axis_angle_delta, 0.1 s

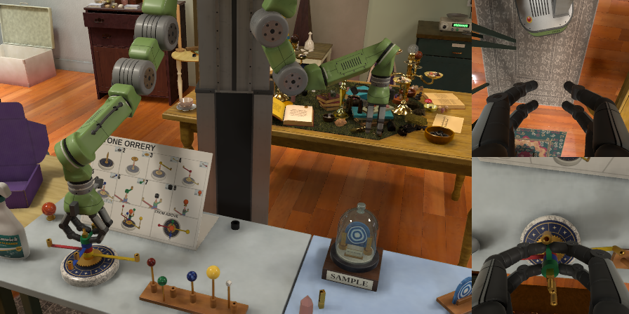R 559 -328 86, 0 0 -100, 15 99 0, 4, tips 18 -13 130, 18 7 130, -18 18 130, -18 -19 130. L 22 480 195, 0 0 -100, -98 18 0, 40, tips 18 28 147, 18 -28 147, -18 -28 147, -18 28 146. Base. Camera 1533 123 847, -88 -6 -46, -7 100 0

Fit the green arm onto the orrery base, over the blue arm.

right position: -0.2 0.0 -0.1; rotation: -0.08 0.97 0.22 0.1; gripper: 0.0; thumb: 0.0 0.4 -0.2; index: 0.0 -0.7 -0.4; middle: 0.0 -0.5 -0.1; ring: 0.0 0.6 -0.2
left position: 0.0 0.0 0.0; rotation: 0.48 0.87 -0.10 0.1; gripper: 4.0; index: 0.0 -0.1 -0.1; middle: 0.0 -0.1 -0.1; ring: 0.0 0.0 0.0
base: 0.0 0.0 0.0
